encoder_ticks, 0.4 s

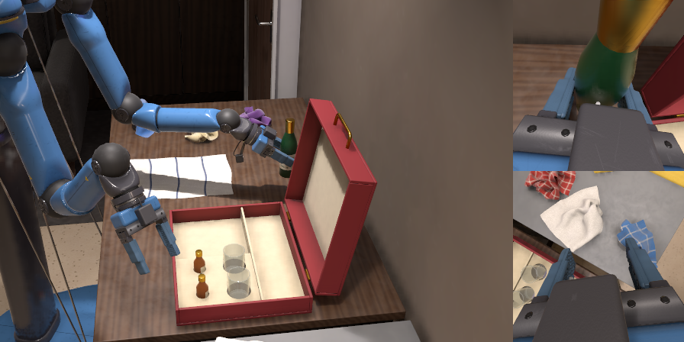R joints 35 20 117 0 -102 0, 516 -522 305, 48 -33 -81, -57 -82 0, 70. L joints -3 15 80 -10 -36 12, 723 208 144, 86 6 -51, 7 -100 0, 57. Torso joints 741. Base. Camera 853 -1522 1172, -11 84 -53, 99 14 1
2448,2279,3381,2051,893,2047,70,2016,2223,2958,1930,1634,2182,57,741,0,0,2048

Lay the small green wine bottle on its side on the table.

2450,2280,3385,2052,889,2046,70,2015,2214,2980,1931,1620,2190,47,740,0,0,2048
